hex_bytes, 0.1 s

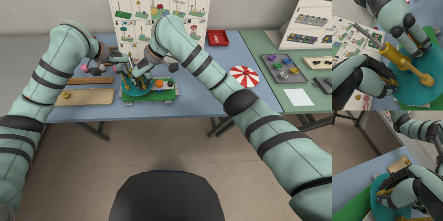R -88 362 299, 0 100 0, -97 0 -24, 9, tips 15 27 104, 21 48 105, 6 49 106. L -155 362 362, 3 100 3, -80 4 -60, 9, tips 12 -28 105, 21 -49 105, 5 -50 106. Base. Head 1 46. Camera 439, 0 88 47, 100 0 0

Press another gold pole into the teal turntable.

8018007FA800800800D6A8037F280180280D7FF800813800800800800800800800D4880180D8008017F18018007F2800800800800800800
